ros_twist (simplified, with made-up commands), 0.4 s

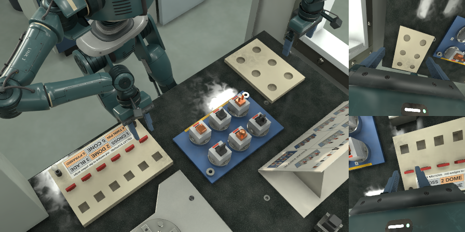R 395 -247 83, 37 -5 -93, -13 -99 1, 44. L 562 302 184, 0 0 -100, -8 -100 0, 110. Base. Camera 887 -568 1085, -39 36 -85, 71 71 -2

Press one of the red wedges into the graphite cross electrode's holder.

right_twist: {linear: {x: -0.008, y: -0.006, z: -0.091}, angular: {x: 0.00, y: 0.00, z: 0.00}}
right_gripper: {position: 0.044}
left_twist: {linear: {x: 0.000, y: 0.000, z: 0.000}, angular: {x: 0.00, y: 0.00, z: 0.00}}
left_gripper: {position: 0.110}
cmd_vel: {linear: {x: 0.000, y: 0.000}, angular: {z: 0.000}}
